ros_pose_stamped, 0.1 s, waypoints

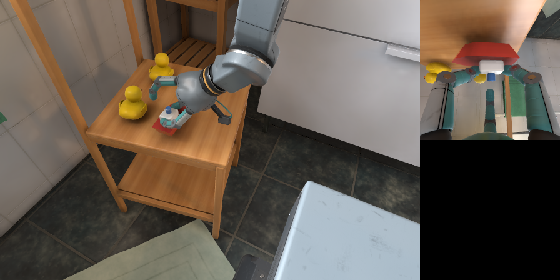R 354 518 543, -7 72 -69, -90 26 36, 50, tips 0 -27 147, 26 18 149, -34 20 147. Camera -18 219 964, 59 29 -75, 46 -89 1
pose: {position: {x: 0.3535, y: 0.5183, z: 0.5430}, orientation: {x: -0.499, y: 0.773, z: 0.348, w: 0.179}}
gripper: {position: 0.0496}
thumb: {thumb_x: 0.0000, thumb_y: -0.0272, thumb_z: 0.1469}
index: {index_x: 0.0262, index_y: 0.0176, index_z: 0.1486}
middle: {middle_x: -0.0342, middle_y: 0.0201, middle_z: 0.1466}

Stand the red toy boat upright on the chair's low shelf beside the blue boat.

pose: {position: {x: 0.3548, y: 0.5075, z: 0.5549}, orientation: {x: -0.499, y: 0.773, z: 0.348, w: 0.178}}
gripper: {position: 0.0359}
thumb: {thumb_x: 0.0000, thumb_y: -0.0235, thumb_z: 0.1461}
index: {index_x: 0.0218, index_y: 0.0127, index_z: 0.1468}
middle: {middle_x: -0.0344, middle_y: 0.0203, middle_z: 0.1467}
